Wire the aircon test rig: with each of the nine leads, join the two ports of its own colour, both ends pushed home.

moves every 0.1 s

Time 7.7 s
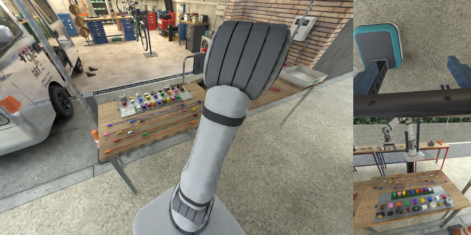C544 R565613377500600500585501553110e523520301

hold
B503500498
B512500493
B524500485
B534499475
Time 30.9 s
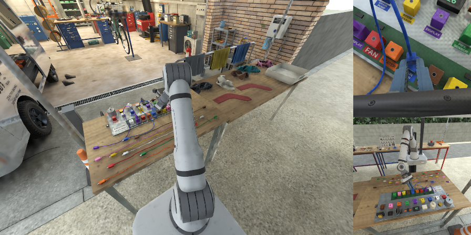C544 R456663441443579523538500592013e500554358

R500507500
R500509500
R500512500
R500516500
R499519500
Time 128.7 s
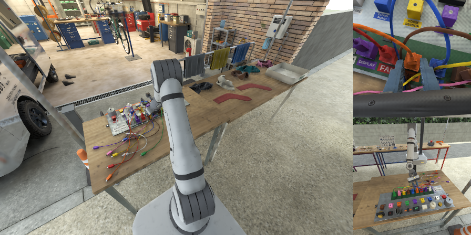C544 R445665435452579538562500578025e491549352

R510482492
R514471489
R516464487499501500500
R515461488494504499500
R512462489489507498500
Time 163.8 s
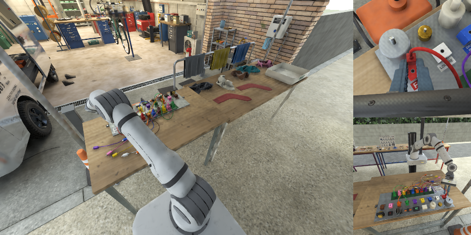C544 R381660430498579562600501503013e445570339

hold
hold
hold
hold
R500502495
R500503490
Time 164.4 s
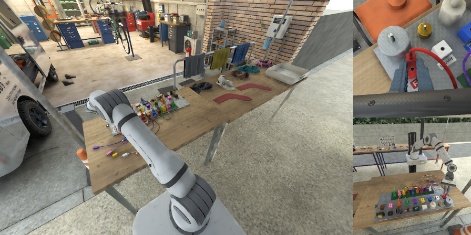C544 R381661429498579561600501503013e444571339

R500503489
R500502493
R500503497
R500503499
R500504499
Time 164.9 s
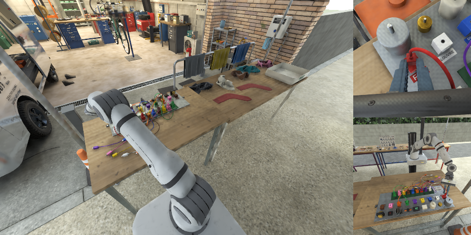C544 R381663426498579562600501502013e444570338

R500506500
R500510500
R500514500
R500518500
R500521500
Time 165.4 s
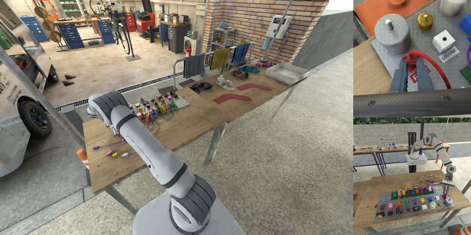C544 R380666427498577563600501502013e442572339

R501519500
R501519500
hold
hold
R501513500
R501508500
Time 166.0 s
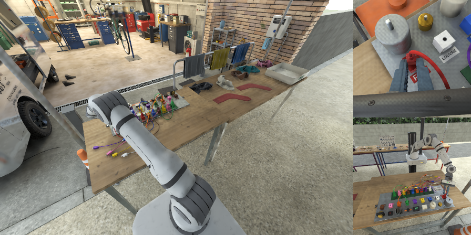C544 R380665427498577564600501503013e442572339

R501503500
R501499500
R501498500
hold
hold
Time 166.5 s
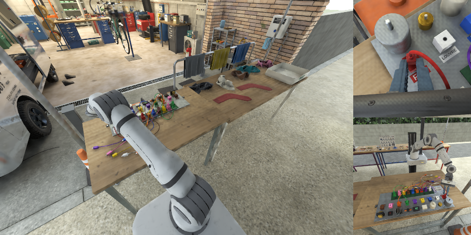C544 R380665426498579561600501503013e444571338

R501498499500500500511
hold
hold
hold
R500496497
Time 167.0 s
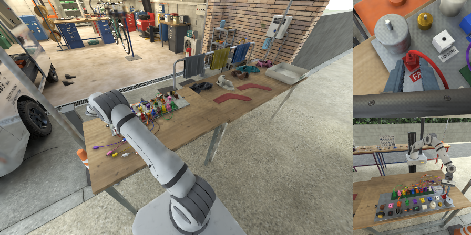C544 R381665426498579561600501503024e444571338

R500487491
R501475485
R501466481
R501459480496502501500
R501455481490504503500
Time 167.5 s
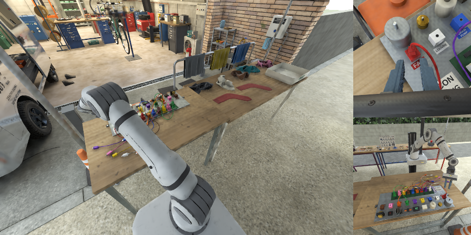C544 R381652419498580560600501502024e447561333

R503453482484506505500
R506452483482507506500
R514457482481507506500
R526466479481507506500
R537477476481507506500
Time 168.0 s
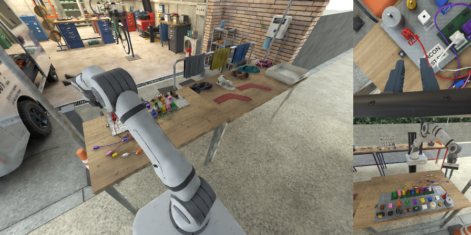C544 R388629408493595532599511488024e457548329

R544486474481508506500
R547493474481508506500
R548499474481507506500
R548502475481507506500
R548504475481507506500
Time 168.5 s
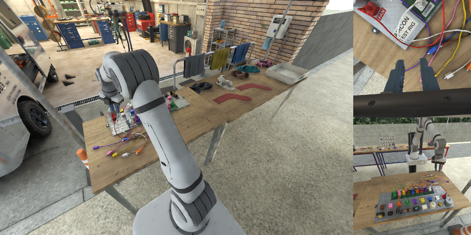C544 R411626394484599501594516471024e474536326

R548505475481507506500
R548506476481507505500
R547508475481507505500
R545512475481507506500
R542518475481507506500
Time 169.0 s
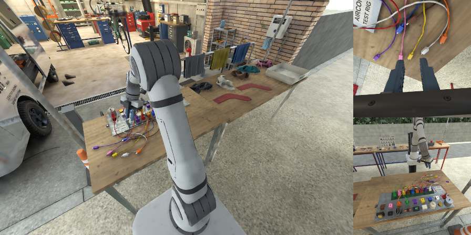C544 R434631382471592473588514455024e487530325

R539523476481507505500
R533530477481507505500
R526536478481507506500
R518541481482507506500
R511543484482506505500
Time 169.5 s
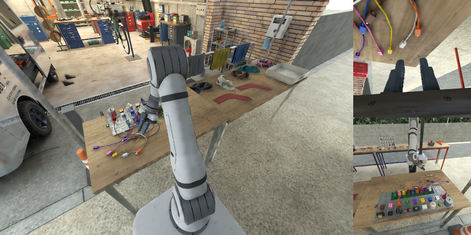C544 R447648371457575450580507441024e493536336

R505541488484506505500
R501536491486505504500
R499529493490504503500
R498523495495502502500
R498515497498501501500
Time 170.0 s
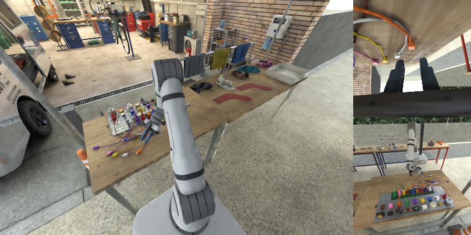C544 R448664367449562440576500435024e492549351

hold
hold
hold
hold
R496504495
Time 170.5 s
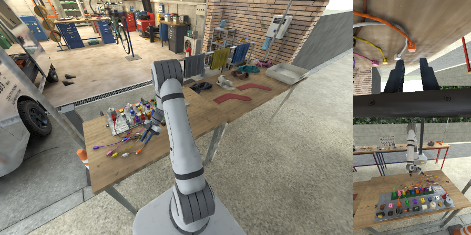C544 R447665367449562440576500435024e491550353

R491509489500499500500
R488513484
R487513484501499500500
R489513486
R491512489500499500500
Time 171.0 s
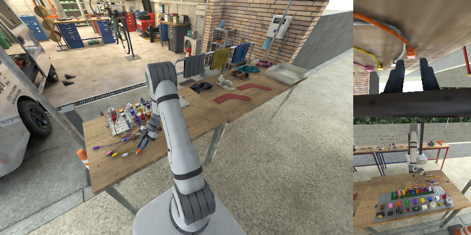C544 R441671360450562440577500436024e487552353

R494511492
R496508495
hold
R500501499
hold
R500500500500500500476
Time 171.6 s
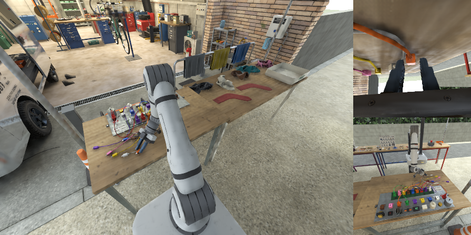C544 R440674358450562439577500436024e484554354

hold
hold
hold
hold
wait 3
R500490500
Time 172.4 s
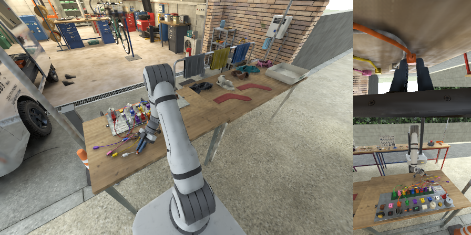C544 R440674358450562439577500436013e484554354

R501480501501500500500
R501469503507499497500
R502463506512497494500
R502458510516495492500
R502457514517495492500
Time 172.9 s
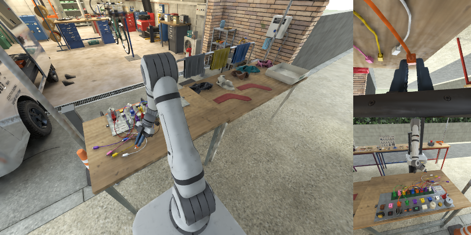C544 R441659360457573447580503439013e487540340

R502458521518495492500
R502460526518495492500
R502463532518495492500
R503467538518495492500
R502474543518496491500
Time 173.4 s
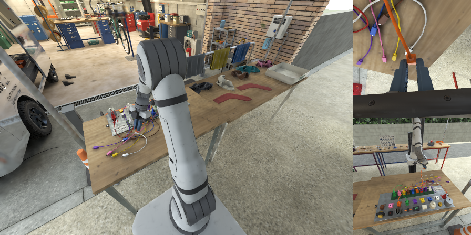C544 R442639374473592471585509449013e491529324

R502479547518496491500
R502485550518495492500
R503489552518495492500
R502493553518495492500
R502495553518495491500
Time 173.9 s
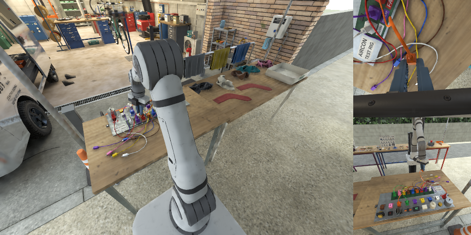C544 R444631400489599499590510459013e488531326

R502498553519495491500
R502501553519496492500
R502507551519495492500
R502515549518495492500
R501527542518495491500
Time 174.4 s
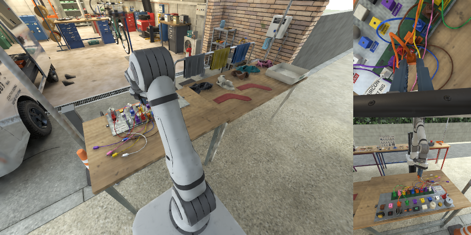C544 R445633426503595530595507469013e483537334

R501536533518496491500
R501542521518495492500
R500543512517495493500
R500540505513496494500
R499535501509497496500
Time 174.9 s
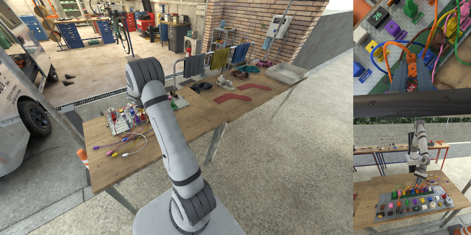C544 R445652437512582557597501477013e476546341

R500527500505498498500
R501519499
R501510499
hold
hold
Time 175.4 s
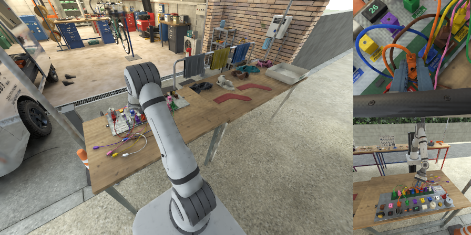C544 R445661437513579561598500479013e473550344

R501500500
hold
hold
hold
R498502496
R497504492
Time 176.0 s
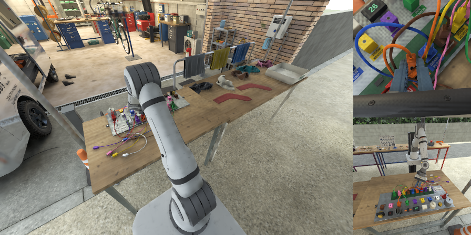C544 R445661437513579561598500479013e473550344

R497504492
R498502495
R499502497
R499503498
R500505499
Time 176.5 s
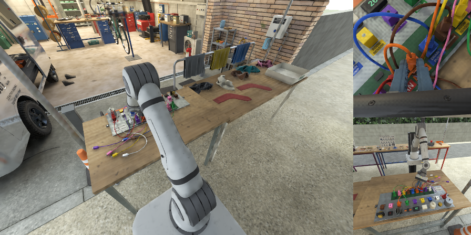C544 R444663435513579561598500479013e472550344

R500506500
R500509500
R500513500
R500517500
R500520500
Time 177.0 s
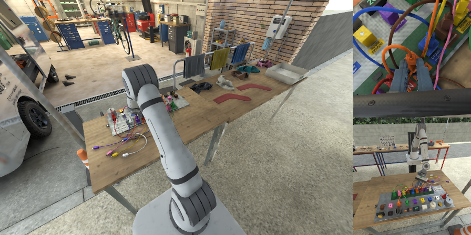C544 R444665435513577563598501479013e470551346

R500519500497500500500
R501517500
hold
R501516500
R501512500
R500507500
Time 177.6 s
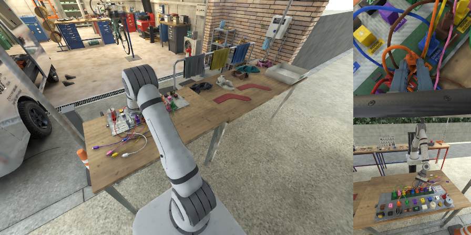C544 R444665435513577563598501479013e470552346

R500503500
R500500500
R500499500
hold
hold
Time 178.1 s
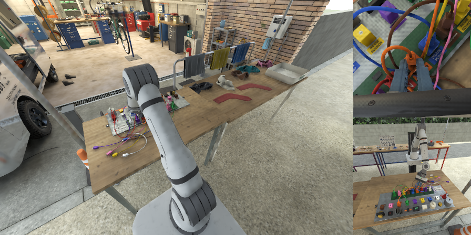C544 R444665435513579560598500479013e471551345

R500499500500500500511
hold
hold
hold
R500499499
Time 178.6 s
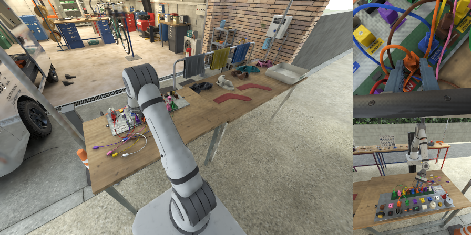C544 R444665435513579560598500479024e471551345

R499492494
R497484488
R496473483
R497466481500501500500
R498464482496504504500
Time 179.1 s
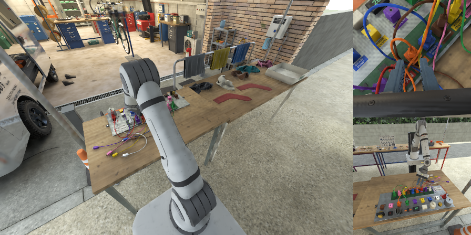C544 R443655429513579560598501479024e473544337

R497466483491506508500
R497468486487508510500
R497469486486509511500
R496473481486509512500
R497478475487509512500
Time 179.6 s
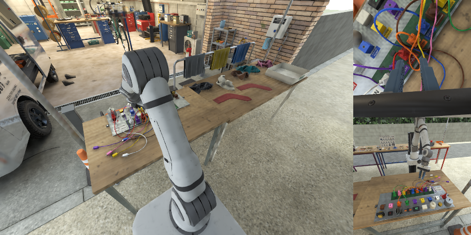C544 R441639420505591542593511465024e481535329

R498484469487509512500
R499490465486509512500
R499495463486508512500
R499499462486509511500
R499501462486509511500
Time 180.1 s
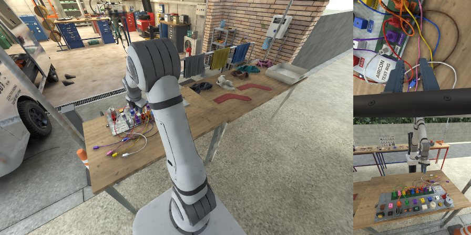C544 R440634402489597520583520448024e487529322

R499502462486509512500
R499503462486508512500
R499504463486509512500
R498507464486509511500
R498509464486509511500
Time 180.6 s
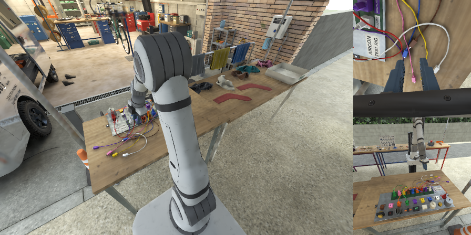C544 R439636383471596500569521431024e492525316

R497512465486508512500
R497514467487508512500
R496518470486509511500
R494520471486509511500
R493523475486508512500
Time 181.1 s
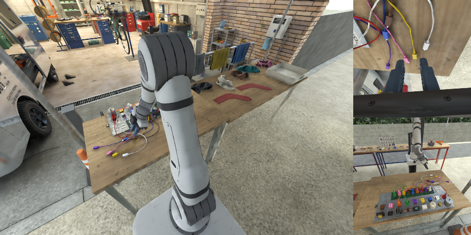C544 R436644367451586484553516417024e493526318

R494525478487508512500
R493528483486509511500
R492529485486509511500
R492528489487508511500
R492526492489507510500
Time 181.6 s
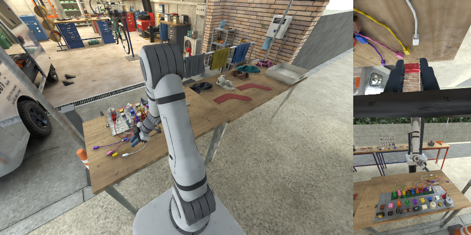C544 R433658359431568475538505408024e490535333

R494522495492505507500
R496518497
R498510498
R499504499500500500500
R500500500
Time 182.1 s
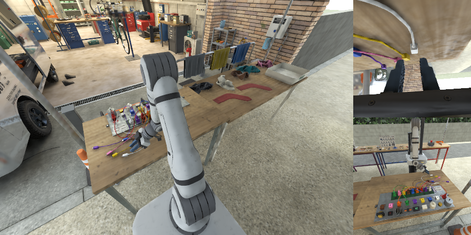C544 R430666357426562474534500406024e487542342

hold
hold
hold
R494503496
R488507493
R483511491
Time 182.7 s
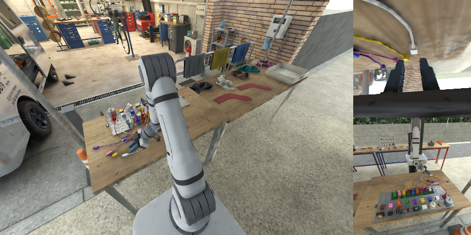C544 R428667356426562474534500406024e485542342

R483513491
R485513492
R488511494
R492509496500500501500
R495507498
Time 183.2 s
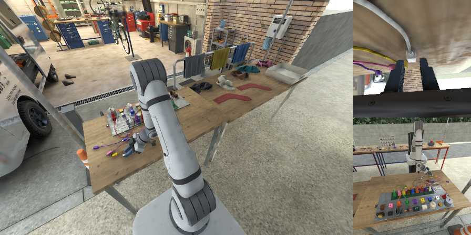C544 R421673352426562474534500406024e478547344

hold
R499501499
hold
R500500500500500500476
R500500500
